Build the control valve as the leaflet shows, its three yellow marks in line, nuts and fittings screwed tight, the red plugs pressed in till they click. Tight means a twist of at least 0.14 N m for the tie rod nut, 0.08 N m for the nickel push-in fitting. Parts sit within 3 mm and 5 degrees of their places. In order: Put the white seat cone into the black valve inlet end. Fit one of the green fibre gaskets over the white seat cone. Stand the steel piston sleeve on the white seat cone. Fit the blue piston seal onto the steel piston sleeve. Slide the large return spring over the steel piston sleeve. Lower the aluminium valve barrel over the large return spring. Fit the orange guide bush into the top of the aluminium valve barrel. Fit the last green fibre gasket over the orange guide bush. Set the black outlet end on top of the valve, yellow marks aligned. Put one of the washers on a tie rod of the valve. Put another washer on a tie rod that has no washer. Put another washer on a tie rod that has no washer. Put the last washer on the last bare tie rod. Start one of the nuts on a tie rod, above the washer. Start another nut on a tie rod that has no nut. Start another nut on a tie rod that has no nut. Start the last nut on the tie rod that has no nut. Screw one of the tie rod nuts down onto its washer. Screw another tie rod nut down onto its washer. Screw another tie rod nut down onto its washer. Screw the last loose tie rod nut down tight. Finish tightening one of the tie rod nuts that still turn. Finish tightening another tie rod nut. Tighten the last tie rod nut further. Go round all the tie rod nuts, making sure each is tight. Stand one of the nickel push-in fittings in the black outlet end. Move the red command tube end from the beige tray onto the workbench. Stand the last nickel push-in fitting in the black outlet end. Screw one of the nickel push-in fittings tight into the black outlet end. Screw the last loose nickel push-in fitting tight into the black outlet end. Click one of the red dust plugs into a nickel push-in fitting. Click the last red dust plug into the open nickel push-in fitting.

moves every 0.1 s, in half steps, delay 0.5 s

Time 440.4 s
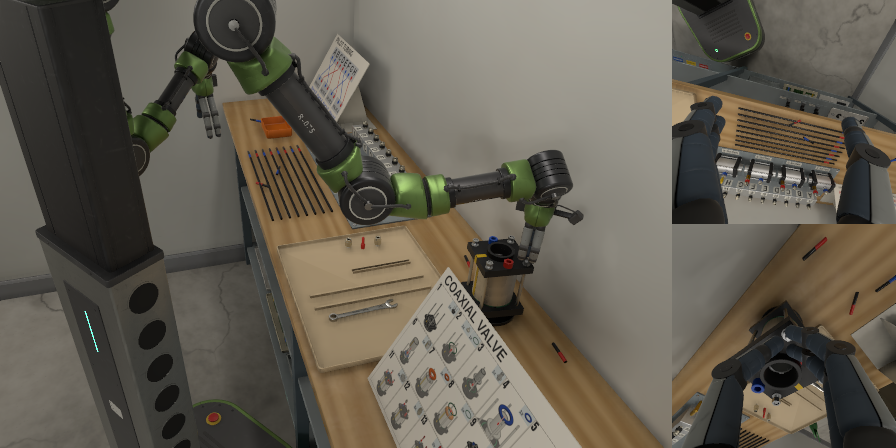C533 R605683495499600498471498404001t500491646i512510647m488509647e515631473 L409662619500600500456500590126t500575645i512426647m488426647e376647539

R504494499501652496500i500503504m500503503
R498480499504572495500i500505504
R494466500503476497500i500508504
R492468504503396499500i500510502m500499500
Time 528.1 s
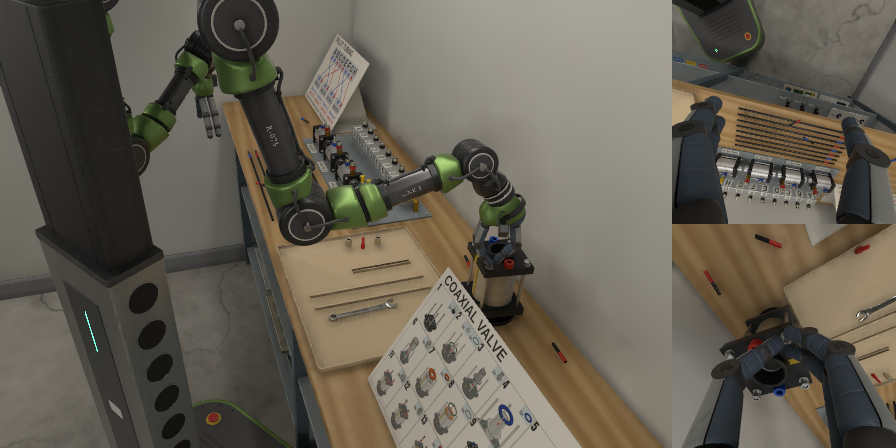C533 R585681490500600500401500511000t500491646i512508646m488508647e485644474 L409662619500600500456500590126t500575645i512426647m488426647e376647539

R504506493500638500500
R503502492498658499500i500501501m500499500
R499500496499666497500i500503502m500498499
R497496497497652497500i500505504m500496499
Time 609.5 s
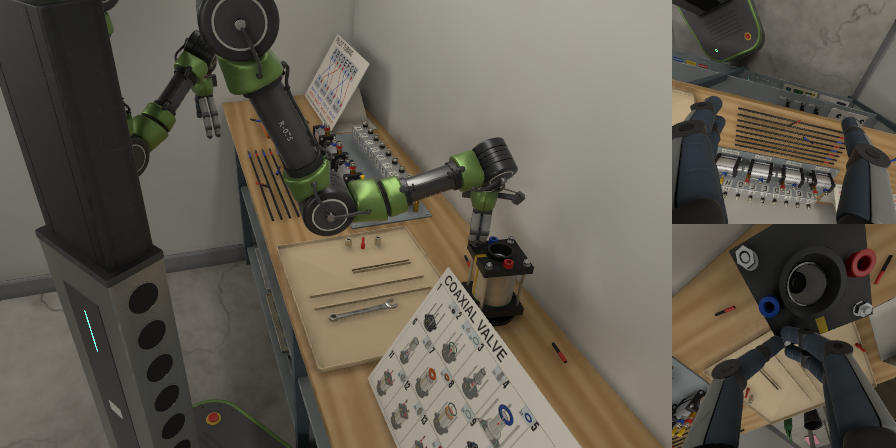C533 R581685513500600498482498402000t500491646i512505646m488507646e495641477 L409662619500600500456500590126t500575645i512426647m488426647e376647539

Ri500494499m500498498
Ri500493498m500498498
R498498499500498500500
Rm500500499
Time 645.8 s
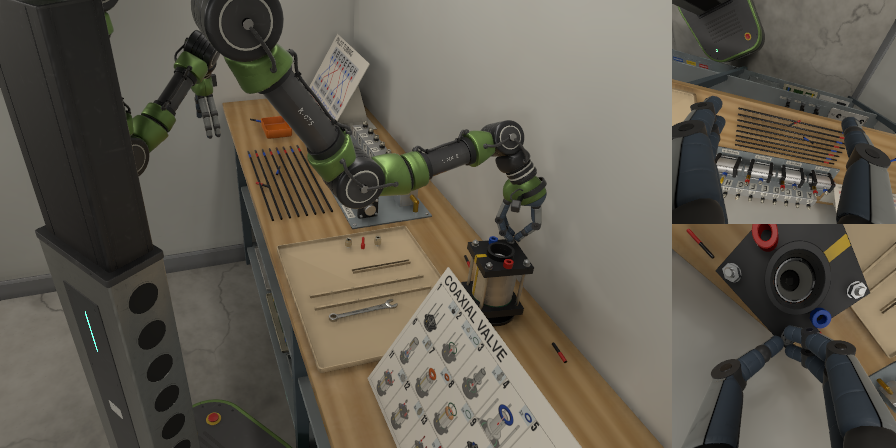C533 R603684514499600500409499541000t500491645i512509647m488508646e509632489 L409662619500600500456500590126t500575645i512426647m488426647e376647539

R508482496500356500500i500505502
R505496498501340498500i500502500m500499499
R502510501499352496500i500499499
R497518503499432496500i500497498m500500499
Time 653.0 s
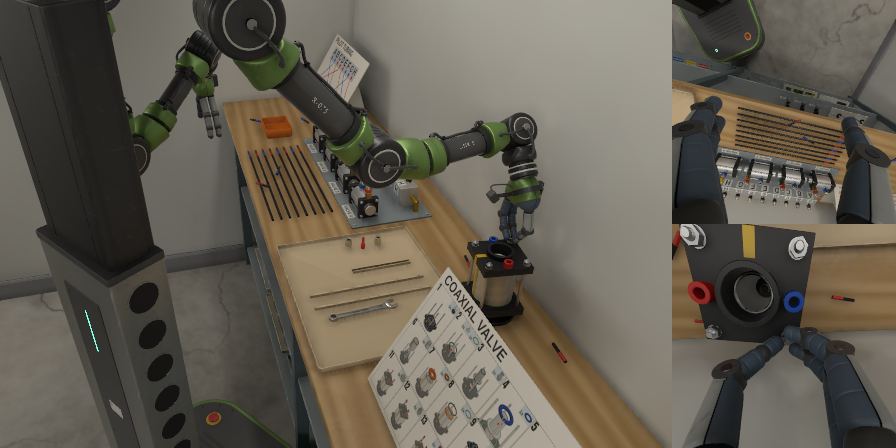C533 R603684514500600501464499593002t500491646i512508647m488513649e517625494 L410662619500600500456500590126t500575645i512426647m488426647e376647539

R496516494501606498500
R498508489500646500500
R497500490498664499500
R492496493496652499500
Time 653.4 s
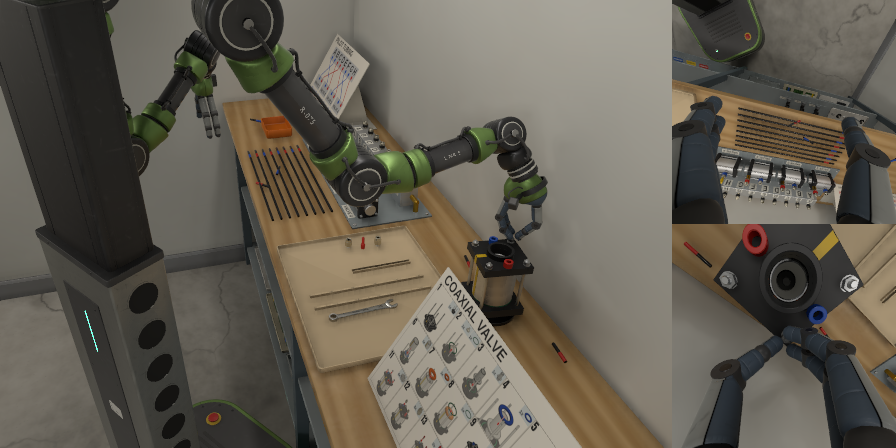C533 R603683514498600501409498541001t500490646i512508646m488509647e508633488 L409662619500600500456500590126t500575645i512426647m488426647e376647539

R492490497496572499500i500499499
R496486501496476499500m500498499
R501482498498396499500t500500499
R506484496498356499500
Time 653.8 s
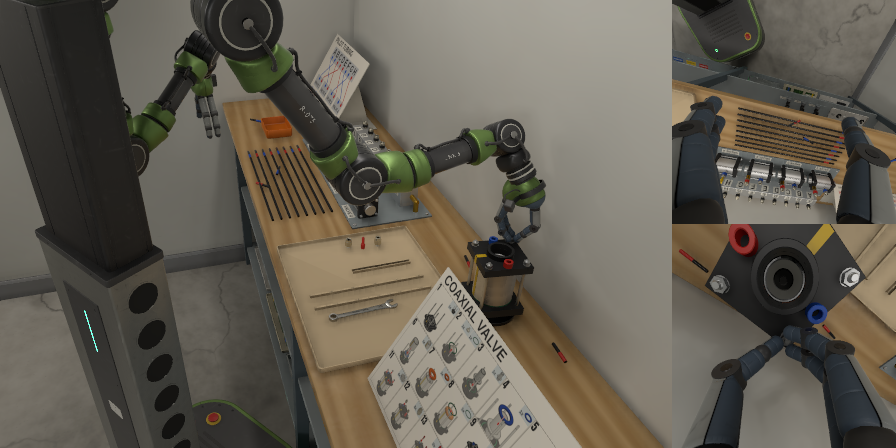C533 R603685514499600502423498564000t500491646i512508647m488508647e510631490 L409662619500600500456500590126t500575645i512426647m488426647e376647539

R505494498498340499500
R503508503499352497500m500501500
R499518504499432497500t500500501i500501501
R496518501499528496500
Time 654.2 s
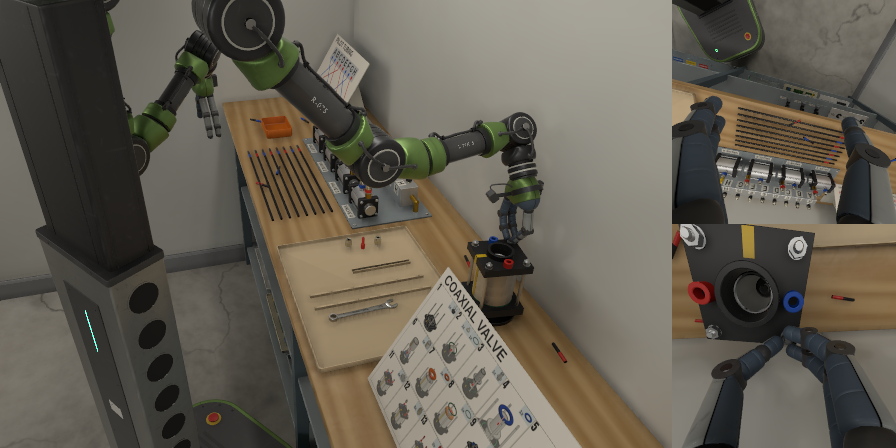C533 R602684514500600501464499593000t500491646i512508646m488509647e517625494 L410662619500600500456500590126t500575645i512426647m488426647e376647539

R496512494501606498500m500502502
R499508489501648498500m500503504
R497506490498664499500m500503504
R493504496496654499500m500504504
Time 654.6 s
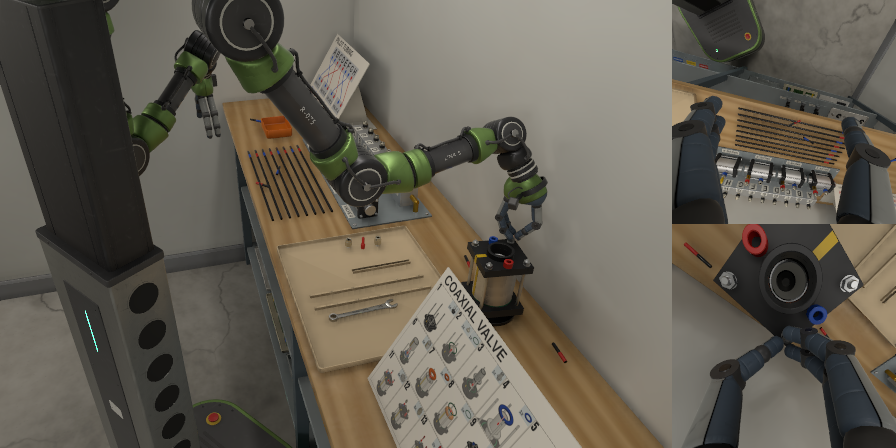C533 R603683514498600500409498541000t500491645i512507646m488507646e508633488 L409662619500600500456500590126t500575645i512426647m488426647e376647539

R495494496496572501500i500499500m500506504
R499484496496476499500m500508504
R501486498498396499500t500500499m500509503
R499490502498364499500i500498499m500509501
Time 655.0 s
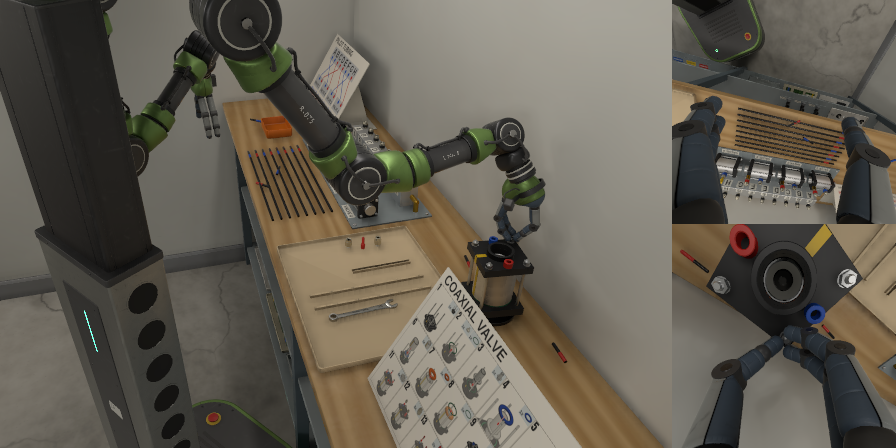C533 R602684514500600502423499564000t500491646i512509647m488505645e510631490 L409662619500600500456500590126t500575645i512426647m488426647e376647539

R497494503499390497500m500500498
R497496501499432497500i500499499m500495497
Rt500500501m500494498
Ri500501500
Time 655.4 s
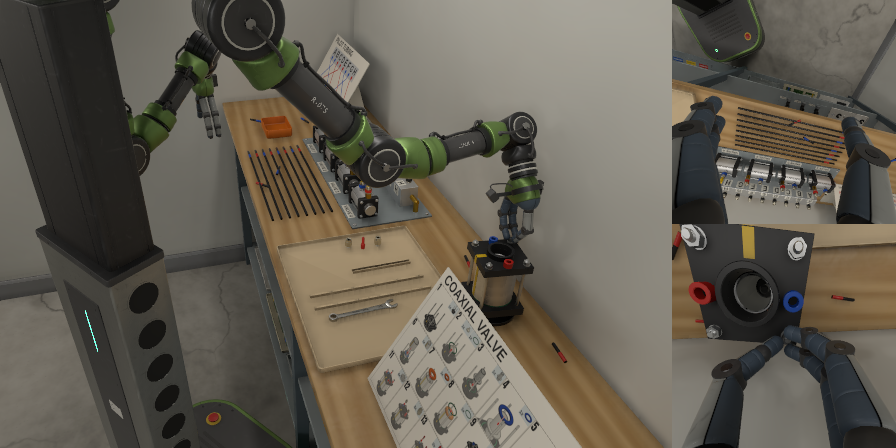C533 R602684514500600501468499595000t500491646i512509647m488507648e517625494 L410662619500600500456500590126t500575645i512426647m488426647e376647539

R498500499m500497499
hold
R496500499500492500500
R498504499500452500500
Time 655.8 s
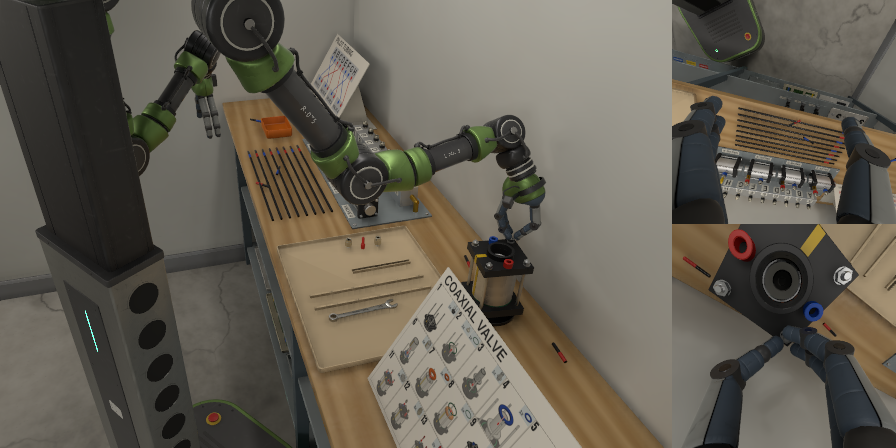C533 R603683514500600500418500557002t500491645i512507646m488513648e509632490 L409662619500600500456500590126t500575645i512426647m488426647e376647539

R500510500500420500500
R501514498500464500500
R499514497500540500500
R498508493500612500500
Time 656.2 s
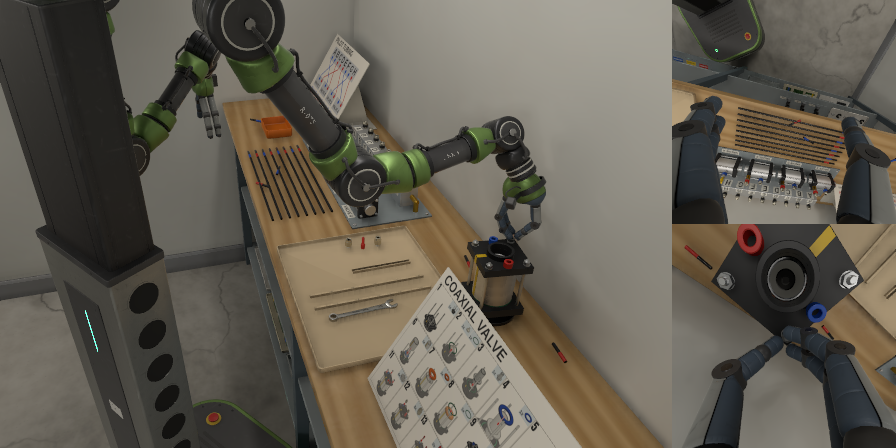C533 R603683514500600500415500553000t500491646i512508646m488508647e508632489 L410662619500600500456500590126t500575645i512426647m488426647e376647539

R499504489498648499500t500500499
R497500490496664499500i500502502m500501501
R494494494496652499500t500502498i500503502
R492488497496572499500t500503498i500503502m500498500
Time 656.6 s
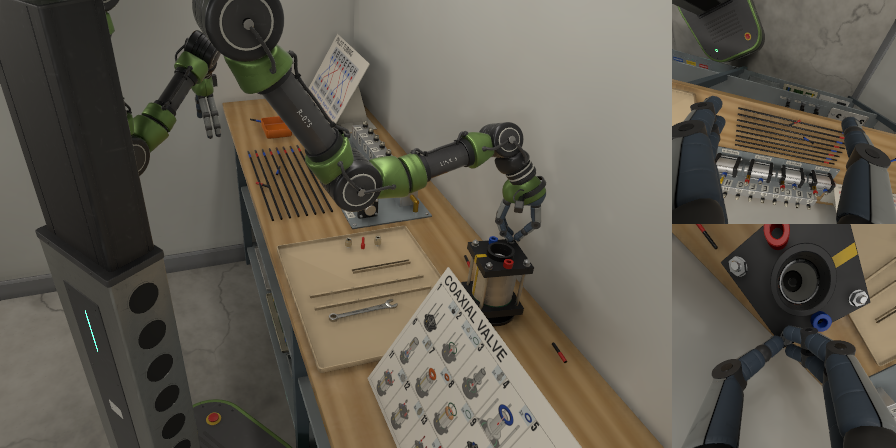C533 R603684514499600500404499529000t500491646i512508646m488508646e506634487 L409662619500600500456500590126t500575645i512426647m488426647e376647539

R496482501497476497500t500503499i500503502m500496499
R501480498498396499500
R506482496498356499500t500499501i500498498m500498498
R505496498499340497500i500497498m500500499
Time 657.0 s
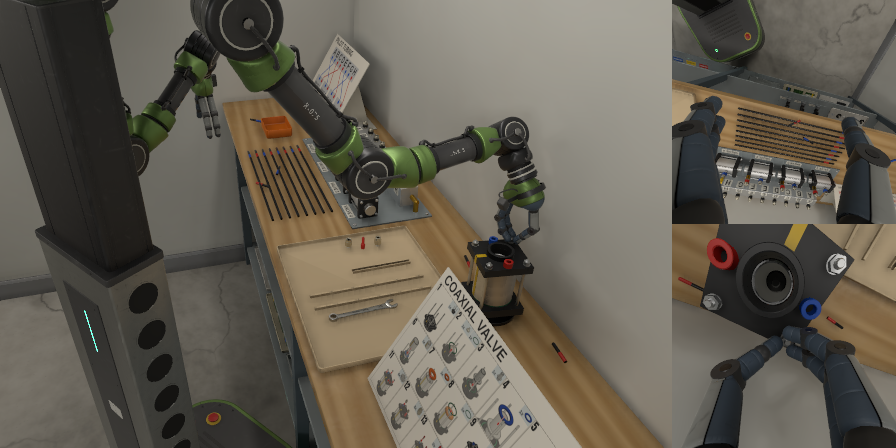C533 R603685514499600502440498580001t500490645i512508646m488510647e514628492 L409662619500600500456500590126t500575645i512426647m488426647e376647539

R503510503499352496500t500498501m500501500
R499518504499432496500
R496518501499528496500m500501501
R498514495501606498500m500502502
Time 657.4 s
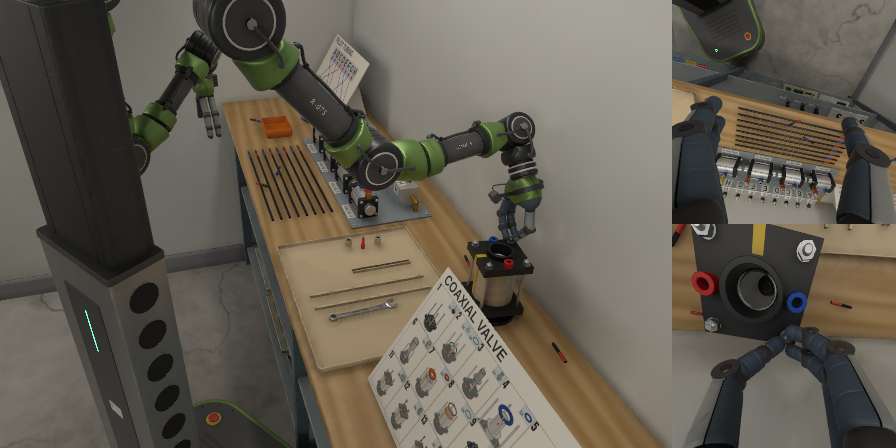C533 R602684514499600501451499587000t500493644i512510648m488507647e515627493 L410662619500600500456500590126t500575645i512426647m488426647e376647539

R499508491500646500500m500505503
R499506491498664499500m500507504
R496502492496652501500m500508505
R495498496496572499500
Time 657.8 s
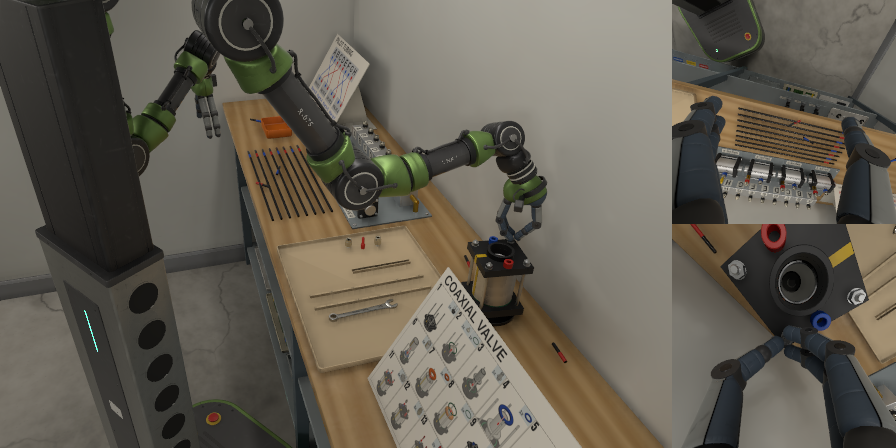C533 R603684514499600500405499531000t500491645i512508647m488507645e507634487 L409662619500600500456500590126t500575645i512426647m488426647e376647539

R496490499496476501500m500508504
R501482498498396499500t500500501m500504502
R506482496498356499500i500501501m500499499
R505494498499340497500m500495497
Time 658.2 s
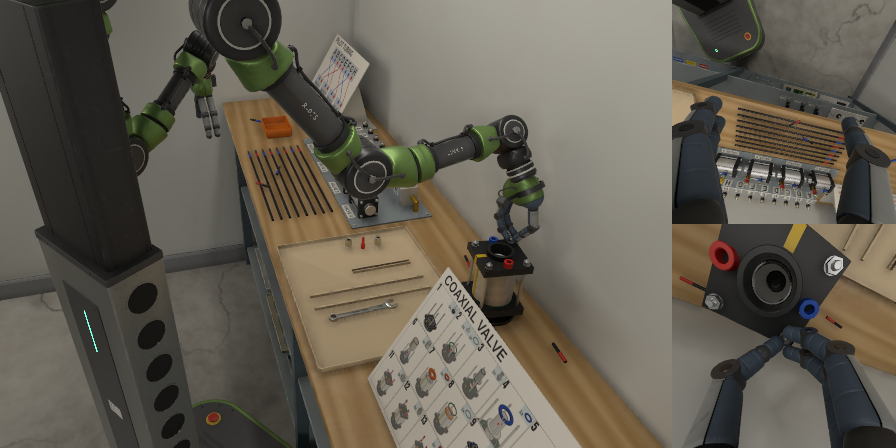C533 R602684514499600502440498580000t500491645i512508647m488505645e514628492 L409662619500600500456500590126t500575645i512426647m488426647e376647539

R503508503499352496500
R499518504499432496500t500500499i500499499
R496518501499528496500i500499499m500498499
R498510495501606498500m500497499
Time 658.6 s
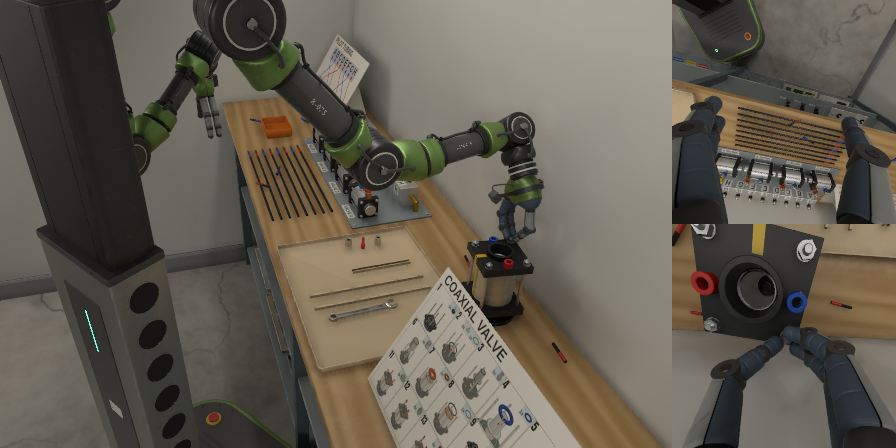C533 R603684514499600501451499587003t500491645i512508646m488514650e515627493 L410662619500600500456500590126t500575645i512426647m488426647e376647539

R499504489500646500500m500497500
R497500490498664499500t500501500i500503502
R494496494496652499500i500505503
R494490498496572499500t500502501i500507504m500496500
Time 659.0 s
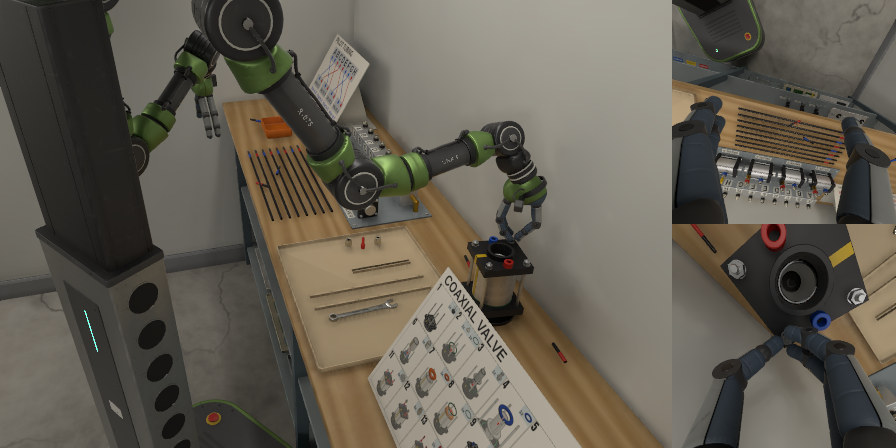C533 R603684514498600500406498534001t500491646i512509647m488509647e507634487 L409662619500600500456500590126t500575645i512426647m488426647e376647539

R497486501496476499500i500508505m500496500
R501482498498398499500i500506503m500496499
R504482495498356499500t500500499i500496498m500502499
R503494497499340497500t500499499
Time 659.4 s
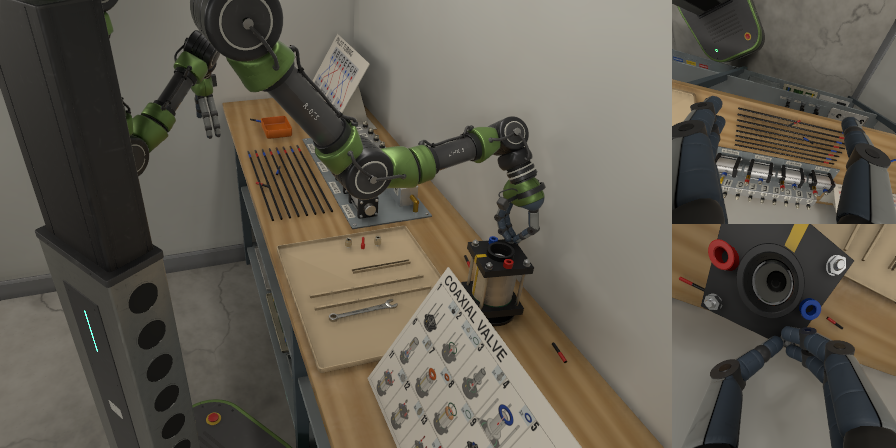C533 R602685514499600502440498580000t500490645i512506645m488509647e514628492 L409662619500600500456500590126t500575645i512426647m488426647e376647539

R503508503499352496500m500503500
R499518504499432496500
R497518501499528496500
R498514495501606498500m500501501
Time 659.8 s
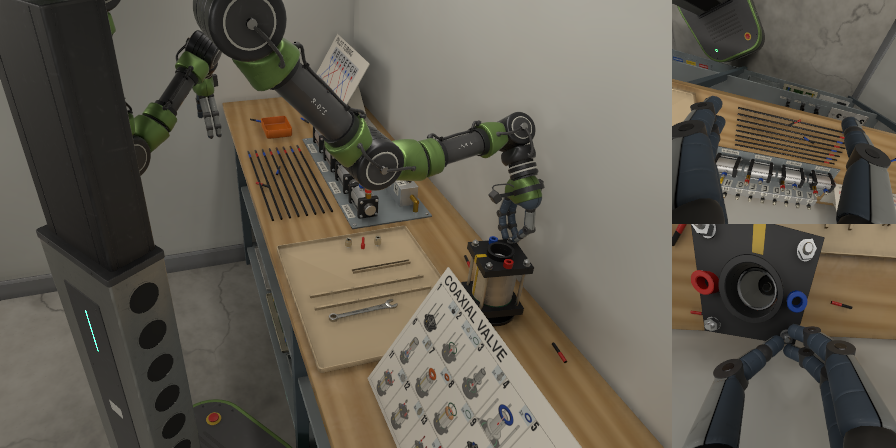C533 R603684514499600501451499587001t500492646i512514650m488505647e515627493 L410662619500600500456500590126t500575645i512426647m488426647e376647539

R499508491500646500500m500503503
R499504491500664500500
R494502494498654499500m500505504
R495498496496572501500m500506504
